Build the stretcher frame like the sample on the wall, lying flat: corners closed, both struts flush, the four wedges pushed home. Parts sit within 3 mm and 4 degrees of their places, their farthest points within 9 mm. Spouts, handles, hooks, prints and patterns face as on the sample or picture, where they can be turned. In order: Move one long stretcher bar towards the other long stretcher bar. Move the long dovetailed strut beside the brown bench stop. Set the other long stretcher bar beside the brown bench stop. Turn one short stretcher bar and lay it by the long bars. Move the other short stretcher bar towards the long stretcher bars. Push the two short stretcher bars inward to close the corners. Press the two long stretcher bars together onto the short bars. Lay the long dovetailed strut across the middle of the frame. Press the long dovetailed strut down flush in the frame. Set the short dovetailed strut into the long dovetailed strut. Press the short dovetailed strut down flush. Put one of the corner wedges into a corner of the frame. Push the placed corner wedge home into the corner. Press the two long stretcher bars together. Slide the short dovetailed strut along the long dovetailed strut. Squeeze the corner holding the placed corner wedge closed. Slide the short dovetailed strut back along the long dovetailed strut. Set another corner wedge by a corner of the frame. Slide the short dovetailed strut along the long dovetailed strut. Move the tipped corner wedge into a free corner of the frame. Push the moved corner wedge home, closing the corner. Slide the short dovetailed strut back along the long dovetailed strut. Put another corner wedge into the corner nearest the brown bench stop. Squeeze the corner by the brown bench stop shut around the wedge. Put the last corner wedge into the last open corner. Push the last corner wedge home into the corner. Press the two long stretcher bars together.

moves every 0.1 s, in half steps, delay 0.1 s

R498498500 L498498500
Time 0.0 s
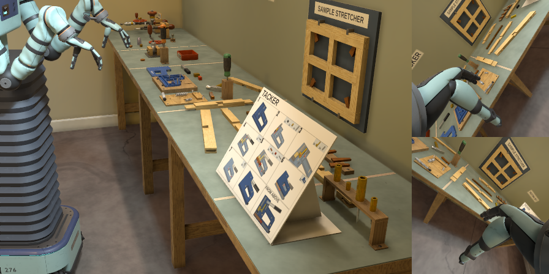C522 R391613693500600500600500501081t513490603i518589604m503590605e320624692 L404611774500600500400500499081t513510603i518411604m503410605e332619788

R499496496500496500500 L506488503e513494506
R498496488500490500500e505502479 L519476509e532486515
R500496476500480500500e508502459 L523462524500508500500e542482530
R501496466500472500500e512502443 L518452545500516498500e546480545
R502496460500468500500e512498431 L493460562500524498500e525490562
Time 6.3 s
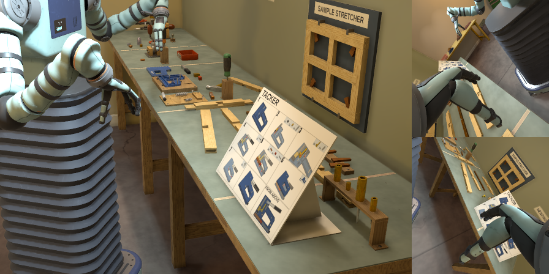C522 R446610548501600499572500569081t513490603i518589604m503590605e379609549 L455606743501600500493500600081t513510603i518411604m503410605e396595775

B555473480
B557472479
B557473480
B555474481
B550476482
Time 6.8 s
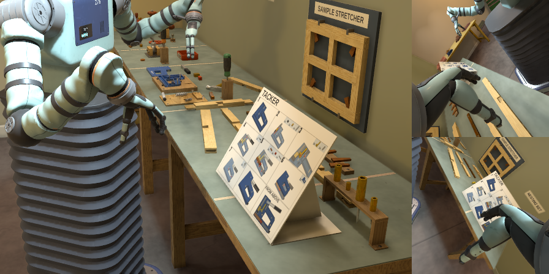C522 R464611519500600500577500564081t513490603i518589604m503590605e395609526 L487606712500600500501500600081t513510603i518411604m503410605e429595750

B544479484
B536483487
B527488490
B517492494
hold
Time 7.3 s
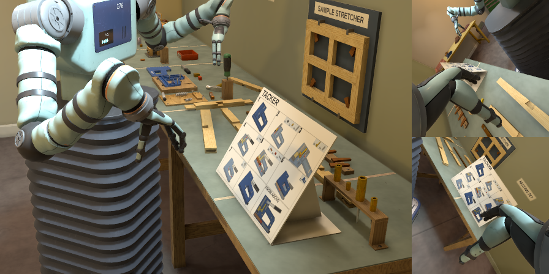C522 R475611496500600500581500559081t513490603i518589604m503590605e405609508 L509606688500600501506499600081t513510603i518411604m503410605e452595731

hold
B500500499
B502499499
B503499499
B504499499
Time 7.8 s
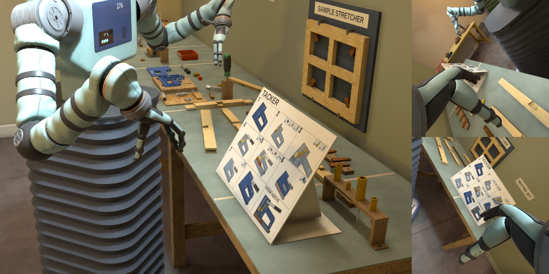C522 R474610496500600500581500559081t513490603i518589604m503590605e407609507 L510606688501600500507500600081t513510603i518411604m503410605e454595728

B505498498
B506497498
B506497498
B506497498
B507497497
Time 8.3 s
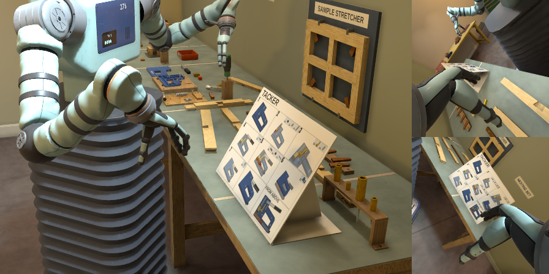C522 R476611493500600500581500558081t513490603i518589604m503590605e408609505 L513606685500600500507500600081t513510603i518411604m503410605e457595726

B508496497
B508496497
B508496497
B509496497
B509496497
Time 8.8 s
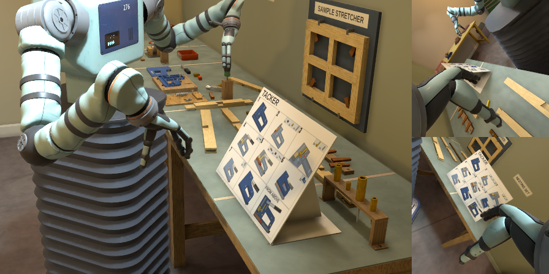C522 R478611488500600500582500557081t513490603i518589604m503590605e410609501 L517606680500600500509500600081t513510603i518411604m503410605e461595722

B509496497
B510496497
B510495496
B510495496
B509496497
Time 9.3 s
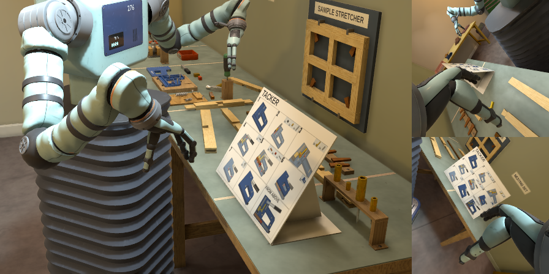C522 R480611483500600500583500556081t513490603i518589604m503590605e412609497 L522606674500600500510500600081t513510603i518411604m503410605e467595717

B509496497
B509496497
B509496497
B509496497
B508496497
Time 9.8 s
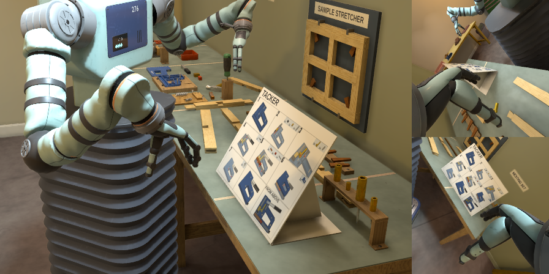C522 R482611478500600500583500555081t513490603i518589604m503590605e415609493 L526606669500600500511500599081t513510603i518411604m503410605e472595712

B507496497
B507497497
B506497498
B506498498
B505498498
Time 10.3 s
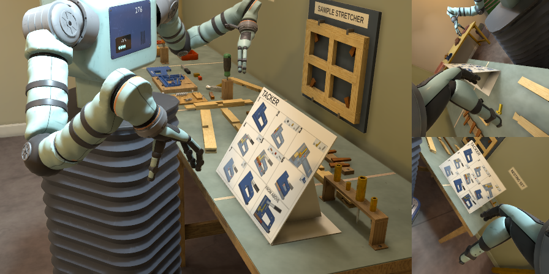C522 R484611474500600500584500554081t513490603i518589604m503590605e416609490 L529606664500600500512500599081t513510603i518411604m503410605e476595708

B504498498
B503498499
B503499499
hold
hold
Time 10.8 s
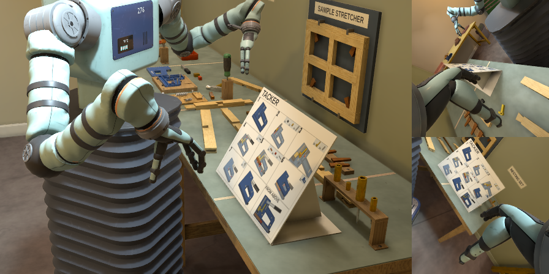C522 R485611472500600500584500554081t513490603i518589604m503590605e417609488 L532606661500600500513500599081t513510603i518411604m503410605e478595706

hold
hold
hold
hold
hold
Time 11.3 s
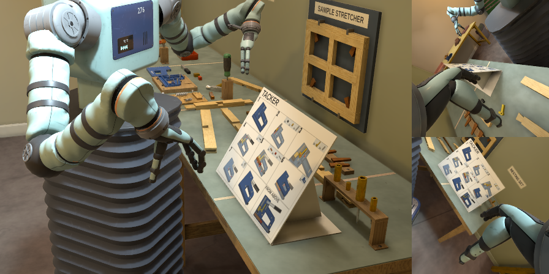C522 R485611472500600500584500554081t513490603i518589604m503590605e417609488 L532606662500600500513500599081t513510603i518411604m503410605e478595706

hold
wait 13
L486502512500498500500
L472508526500494500500
L454514540500492500500
L442518552500490500500e412494507
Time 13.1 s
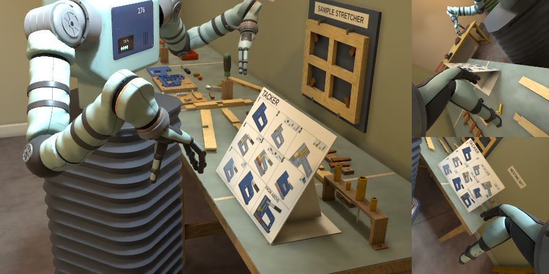C522 R485611472500600500584500554081t513490603i518589604m503590605e417609488 L529607664500600500511500599081t513510603i518411604m503410605e473595707

L435522559500488500500
L432522561500488500500
L435522559500490500500e410488491
L442520552502490502500e421484490
L458516540502492502500e445488490
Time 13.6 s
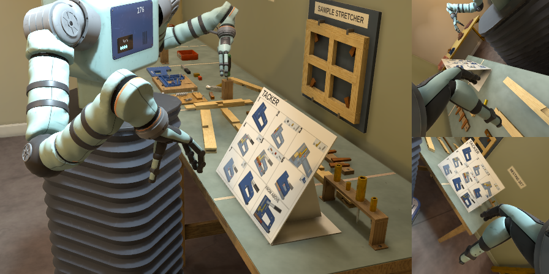C522 R484611472500600500584500554081t513490603i518589604m503590605e417609488 L512613680501600499500501600081t513510603i518411604m503410605e448594706

L472510526502494500500e465494491
L486504514e484498496
Le498500500
L500496500500500502500
hold
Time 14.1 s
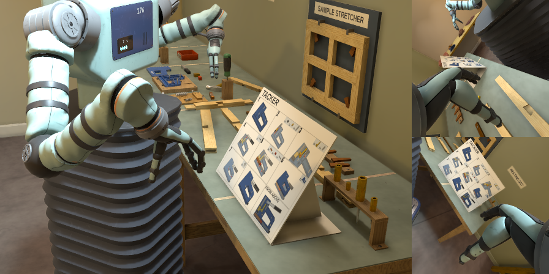C522 R485611472500600500584500554081t513490603i518589604m503590605e417609488 L505616687501600500495500600081t513510603i518411604m503410605e439593704

L500498498 B500500499
B498501490
B495501473
B492502457
B489503445
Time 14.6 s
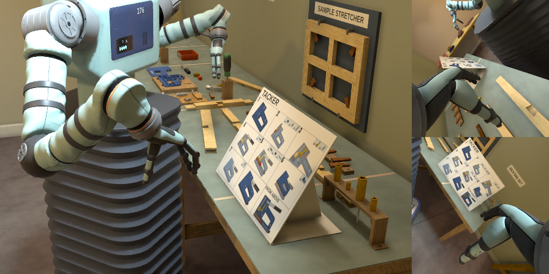C522 R480611471500600500586500551081t513490603i518589604m503590605e412609489 L508616684500600500499500600081t513510603i518411604m503410605e442593705

B488504440
B489504442
B490503450
B493502463
B497501481
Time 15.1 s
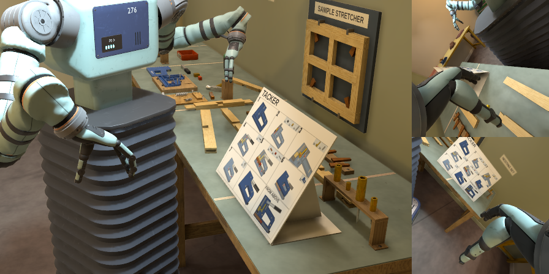C522 R448611469500600500595500532081t513490603i518589604m503590605e387609501 L521616672500600500520500598081t513510603i518411604m503410605e461593705

hold
hold
hold
hold
hold
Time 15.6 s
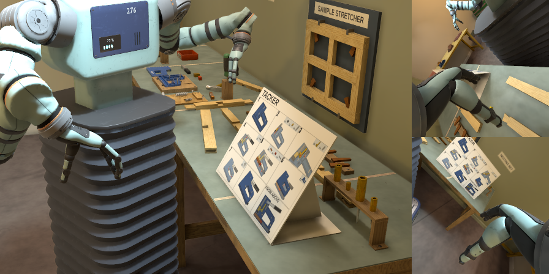C522 R444611469500600500596500528081t513490603i518589604m503590605e383609503 L523616669500600500523500597081t513510603i518411604m503410605e464593705

R498498502e494498497
R500508500e466490485 L500506500e496482516
R500522498e441486475 L500520498e494470527
R500534498e438490471 L500532498e494478525
R500544500e443496473 L500542500e495488519
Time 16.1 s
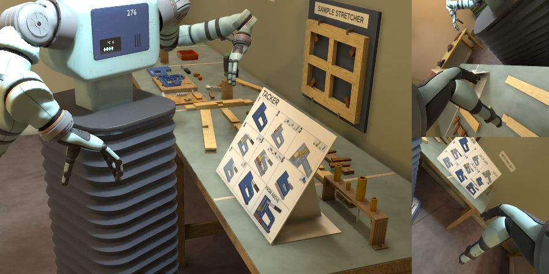C522 R444613469500600500596500528081t513490603i518589604m503590605e377607500 L523619669500600500523500597081t513510603i518411604m503410605e464589708

R500552500e451502479 L500552500500500500500e496498514
R500546498e464506481 L500546500e499506508
R500542498502500500500e474510484 L500540500e499510504
R500536500e480512487 L500534500500500500500e500510502
R500534500e482512487 L500534500e500512500
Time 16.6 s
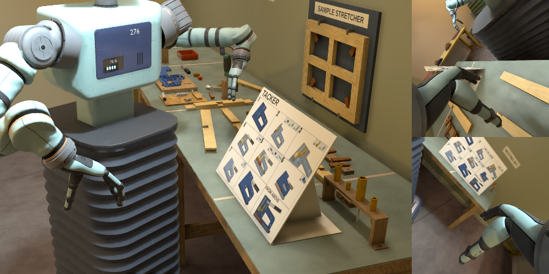C522 R444627469499600500596501528081t513490603i518589604m503590605e365608494 L523632669499600500523500597081t513510603i518411604m503410605e463589711

R500534500e482512487 L500536500e500514498
R498536500e482512487 L500536500e500516498
R498540500e482512487 L500538500e501516496
R500540502e484510487 L500540500e501516496
R500536502e486506488 L500538502e501514494
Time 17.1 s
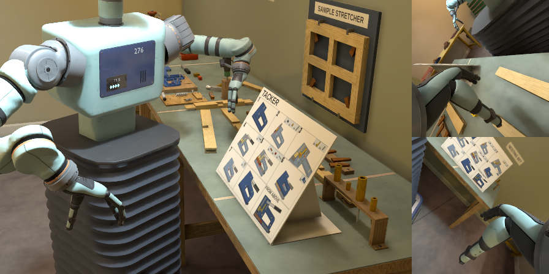C522 R444638469499600501596501528081t513490603i518589604m503590605e360612491 L523643669499600500523500597081t513510603i518411604m503410605e463593710

R500532500e486500488 L500534502e501512494
R500524500e486496486 L498526502e499508494
R500512502498500498500e488486488 L498516500e499500496
R500500502e491482493 L500504500e500494500
Re496488497 Le502494502
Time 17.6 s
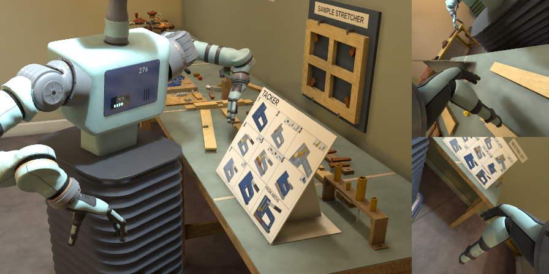C522 R444647469500600500596500528081t513490603i518589604m503590605e356611487 L523652669499600500523500597081t513510603i518411604m503410605e463596709

R498498502
L498500502
hold
L505500495500502500500i500501500m500501500
L517502482500508500500e526524502
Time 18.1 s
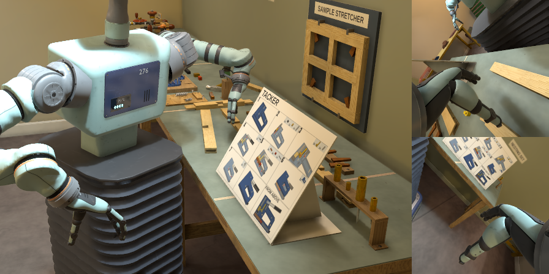C522 R444646469500600500596500528081t513490603i518589604m503590605e355609487 L523652669499600500523500597081t513510603i518411604m503410605e463595709

L531504466500514500500t500498500e546548501
L548506448500522500500t500492502i500504501m500503500e577556499
L562506436500528500500t500497501i500502501m500503500e606542497
L567508431498530500500i500502501e621520490
L567508427498530498500t500499500i500502500m500503500e622510482
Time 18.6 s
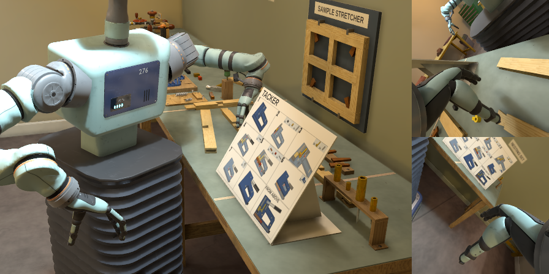C522 R444646469500600500596500528081t513490603i518589604m503590605e355610487 L533653658499600500539500592079t513506605i518414605m503413605e481605709

L567506427500532498500t500494501i500505501m500502500e626504470
L567506427500532498500t500499500i500500499e623502460
L567506427498530498500t500497500i500501500m500502500e617502448
L567508427498530500500t500487501i500508501m500506500e610502439
L567508427498532500500t500498500i500503500m500504500e603502430
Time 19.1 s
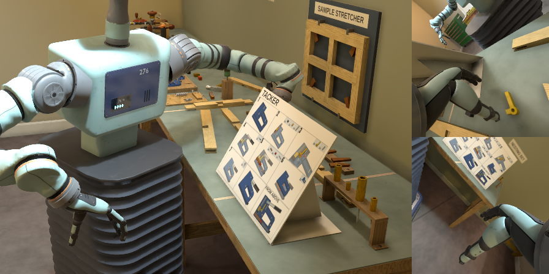C522 R444646469500600500596500528081t513490603i518589604m503590605e355610487 L553656637499600500565500576074t513503605i518417605m503416605e515606699

L567506429498532498500t500495500i500505500e594506423
L567506429498530498500t500505499i500497499m500501500e586516414
L567508427498530498500t500501499i500500499e577528404
L568508425498530498500t500491500i500507500m500505500e570532393
L565506427498530498500t500501500i500501500m500501500e561528388
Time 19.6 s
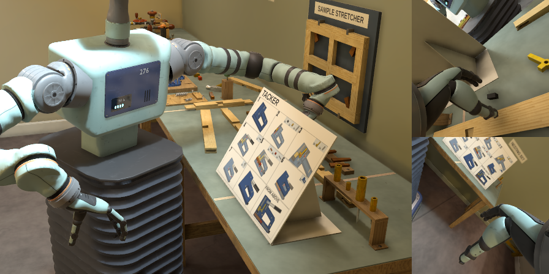C522 R444646469500600500596500528081t513490603i518589604m503590605e355609487 L572659617499600500584501554066t513499605i518421605m504420605e541609676

L561506428498530498500t500499500i500502500m500501500
L552506437500528498500t500491499i500507500m500504500
L537504453500520498500t500499499i500502500m500503500
L522502471498512498500t500491500i500508500m500506500
L508500487t500505500i500497500m500501500
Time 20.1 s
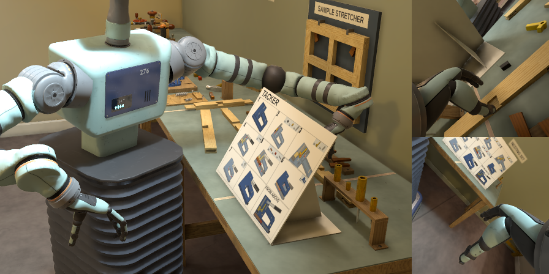C522 R444646469500600500596500528081t513490603i518589604m503590605e355609487 L587661601499600500595501532053t513491605i518428605m504424605e554612648

L499500496500502500500
hold
L498498502m500499500
L498504502t500499500i500501500m500501500
L493518505500502498500t500492500i500505500m500503500
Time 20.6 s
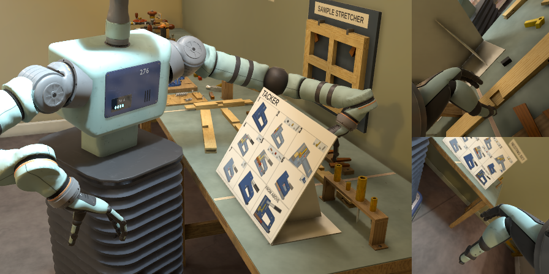C522 R444646469500600500596500528081t513490603i518589604m503590605e355609487 L589661598500600500596500529056t513495605i518426606m504426605e554612644

L491530507t500500499i500499500m500501500
L491536505498502500500t500491500i500505500m500504500
L493536503500502500500t500502500i500499500m500501500
L495532503500502500500
L498528502m500499500
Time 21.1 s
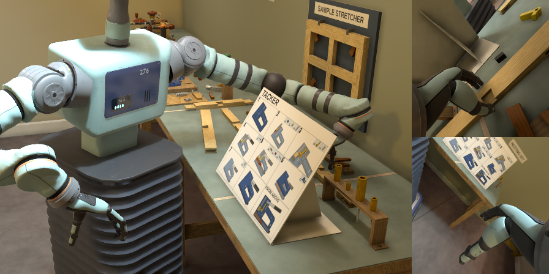C522 R444646469500600500596500528081t513490603i518589604m503590605e355609487 L587670599500600500596500527047t513489605i518430606m504430605e553617644

L498524502
L498518502
hold
L500518502i500499500m500498501
hold
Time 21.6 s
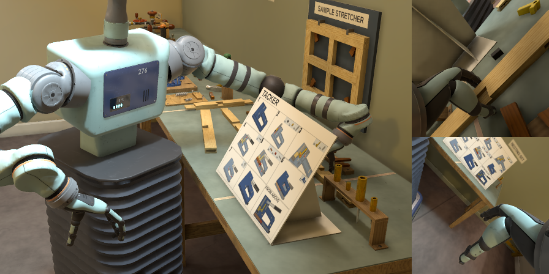C522 R443646469500600500596500528081t513490603i518589604m503590605e355609487 L587673599500600499596500527051t513494604i518430605m504430605e552619642

Lm499497501
L499516504
L499510504m499497501
L502504502i500498500m499496501
L500498502t500499500
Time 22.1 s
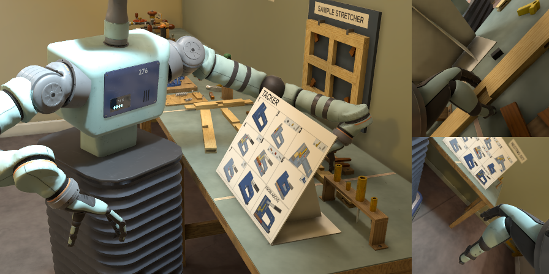C522 R444647469500600500596500528081t513490603i518589604m503590605e355610487 L587673599500600500596500526051t513493604i518429605m504430605e552619642

L500496502t500496500i500505500m500504500
L498494502t500495500
Lt500495500i500505500
L498496502t500496500i500505500m500505500
Lt500496500i500505500m500505500
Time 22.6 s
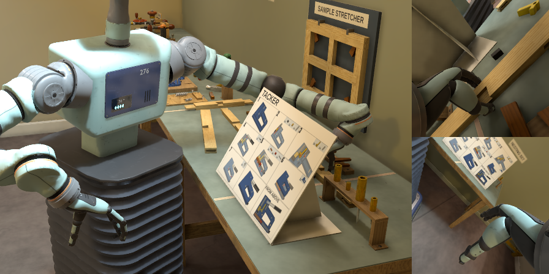C522 R444646469500600500596500528081t513490603i518589604m503590605e355609487 L587673599500600500596500526042t513488605i518433605m503433605e552619643

Lt500496500i500505500m500505500
Lt500501500i500499500m500505500
Lt500498500i500501500m500501500
Lt500490498i500506499m500502499
Lt501481496i500511498m500503498
Lt501480496i500512498m500505499
Lt501481496i499513498m500507499
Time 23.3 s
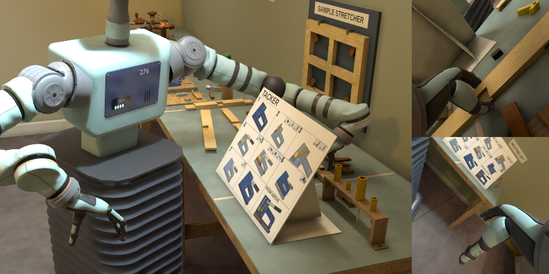C522 R444646469500600500596500528081t513490603i518589604m503590605e355609487 L587673599500600500596500527036t513485604i518437605m503437605e552619643

Li499513497
hold
hold
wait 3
L498494502
L498484502
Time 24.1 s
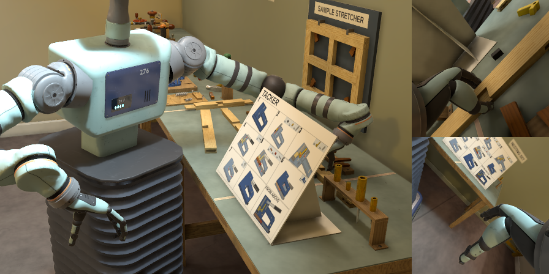C522 R444646469500600500596500528081t513490603i518589604m503590605e355609487 L587673599500600500596500527035t513485604i517438605m503437605e552619643

L498470502
L498452502
L498446502
L498452502
L500464502
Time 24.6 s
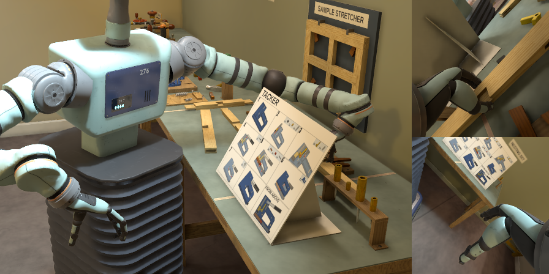C522 R444646469500600500596500528081t513490603i518589604m503590605e355609487 L587664599500600500596500527035t513485604i517438605m503437605e553614646

L500480500
hold
L498498502
hold
R492496503
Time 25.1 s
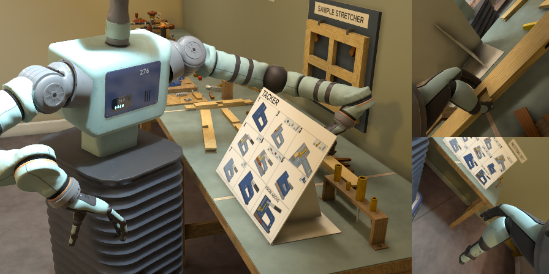C522 R444646469500600500596500528081t513490603i518589604m503590605e355609487 L587660599500600500596500527035t513485604i517438605m503437605e554612647

R476494509500498500500
R455492516500494500500
R434490525500492500500
R417488530500492500500
R410488531500490500500e442500562
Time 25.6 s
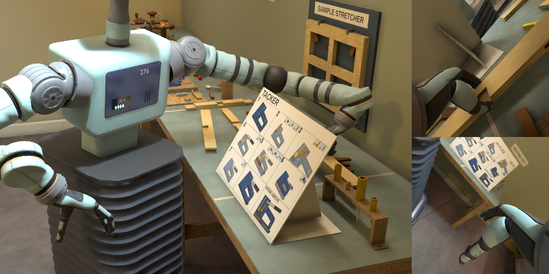C522 R435645472500600500595500532081t513490603i518589604m503590605e348607493 L587660599500600500596500527035t513485604i517438605m503437605e554612647

R408488533502490502500e448504565
R406486533502490502500e451504570
R408486531500490502500
R413488530500490502500
R425490527502490502500
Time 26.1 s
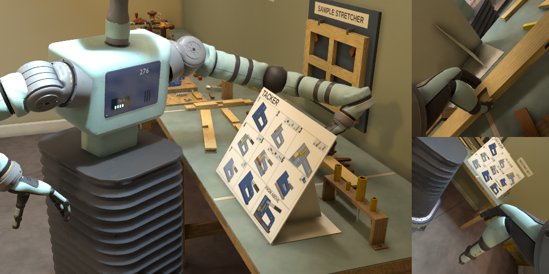C522 R410642481501600499592500540081t513490603i518589604m503590605e333608513 L587660599500600500596500527035t513485604i517438605m503437605e554612647

R444492520502492502500
R464494513
hold
hold
R498498502
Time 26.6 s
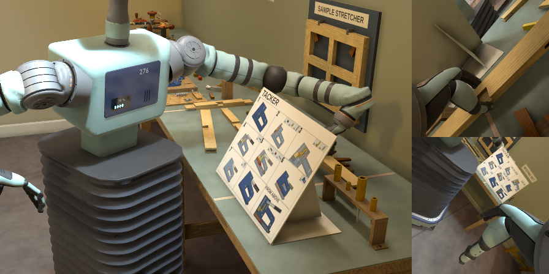C522 R397641485500600500590500544081t513490603i518589604m503590605e328607523 L587660599500600500596500527035t513485604i517438605m503437605e554612647

hold
B500500501
B500500507
B500500516
B500500525
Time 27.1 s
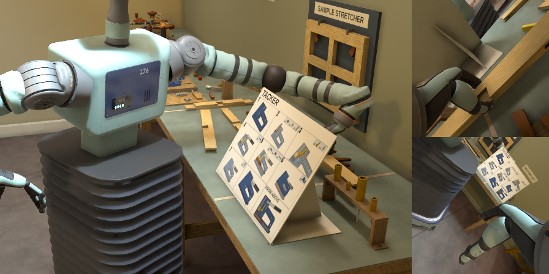C522 R399641485499600500589500546081t513490603i518589604m503590605e328606523 L587660601500600500596500528035t513485604i517438605m503437605e554612648

Lt502481496m500507498 B499500534
B499500543
B500499551
B500499557
B499500563
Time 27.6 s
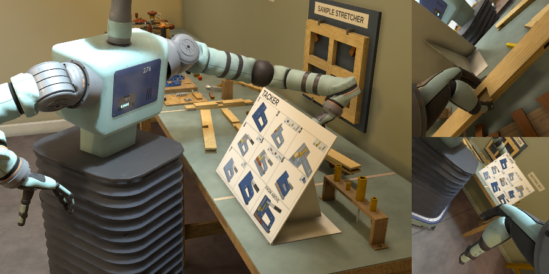C522 R417641482499600500580501559081t513490603i518589604m503590605e340606509 L585660627500600499590500543035t513485604i517438605m503438605e545612665

B499500569
B499499574
L498496502 B499499577
B499500578
B499500579
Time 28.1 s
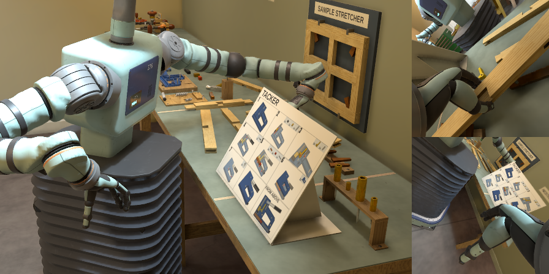C522 R450641483499600500561500579081t513490603i518589604m503590605e367606488 L571660668500600500575500566035t513485604i517438605m503438605e523612694

B499499580
B499499579
B499499575
B499500572
B499500567
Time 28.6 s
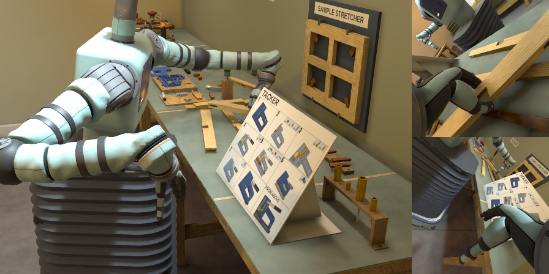C522 R483641494499600500535501594081t513490603i518589604m503590605e402606475 L543660707500600500552500585035t513485604i517438605m503438605e490612717

B499499561
B499499555
R498498498 B500500549
Lt500481496 B500500540
B500500531
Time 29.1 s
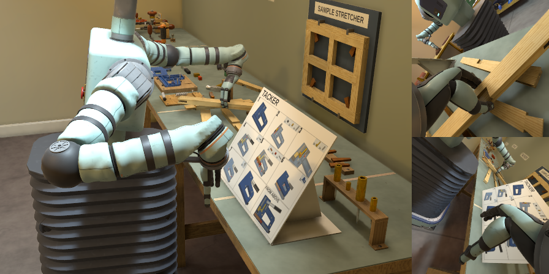C522 R504641508500600500514500599081t513490603i518589604m503590605e431606472 L517660729500600500533500595035t513485604i517438605m503438605e461612728

B500500523
B500500514
hold
hold
L489498490500506500500 B500500500
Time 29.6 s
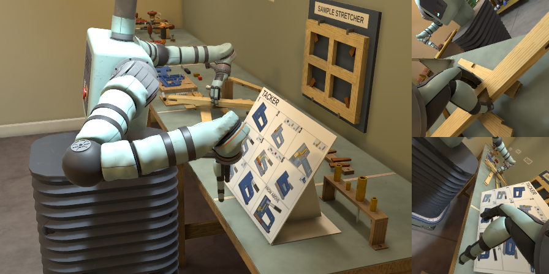C522 R509641513500600500508501600081t513490603i518589604m503590605e441606473 L509660734500600500527500596035t512485604i517438605m503438605e451612730

L481498479500514500500
L468500467500522500500
L460500458500530500500
L456500453498534500500
L455502451498534500500
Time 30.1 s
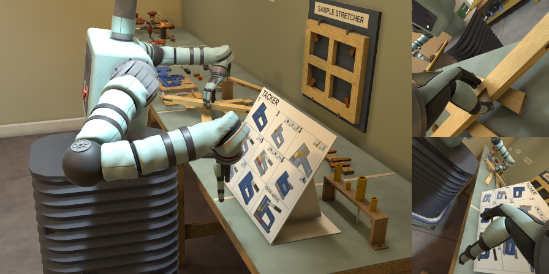C522 R509641513500600500508500600081t513490603i518589604m503590605e441606473 L502660726501600500545500589035t512485604i517438605m503438605e446612732

L455502451498534500500e473490508
L455502451498536500500e477488507
L452502453500536502500
L453502451500536502500
L455504451498536500500e485492504
